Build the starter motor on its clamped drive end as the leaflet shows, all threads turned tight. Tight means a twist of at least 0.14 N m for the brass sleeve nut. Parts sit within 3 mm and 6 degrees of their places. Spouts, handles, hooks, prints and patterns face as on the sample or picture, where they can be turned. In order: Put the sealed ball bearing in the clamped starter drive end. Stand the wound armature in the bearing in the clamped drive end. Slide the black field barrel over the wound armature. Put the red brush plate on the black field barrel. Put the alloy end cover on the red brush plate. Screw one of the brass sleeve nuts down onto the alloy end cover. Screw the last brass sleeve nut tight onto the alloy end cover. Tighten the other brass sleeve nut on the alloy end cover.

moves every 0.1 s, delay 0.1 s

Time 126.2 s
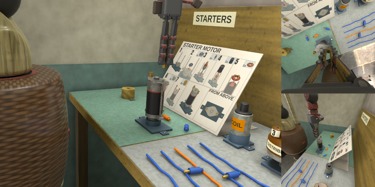C516 R521525451500600500513500401012e443392424

hold
hold
hold
R499498499499500500500
hold
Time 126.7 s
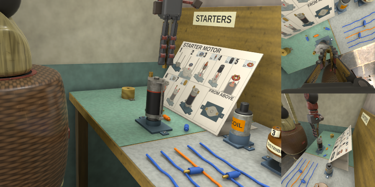C516 R521526450500600499513499401012e443392424

R499499500497500499500
R499499500496500499500
R499499500495500499500
R500499500494500499500
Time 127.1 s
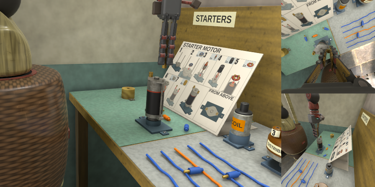C516 R521526451501600493513493401012e443392425

R500499500494500499500
R499499500495500500500
R499499499497500500500
R499499499
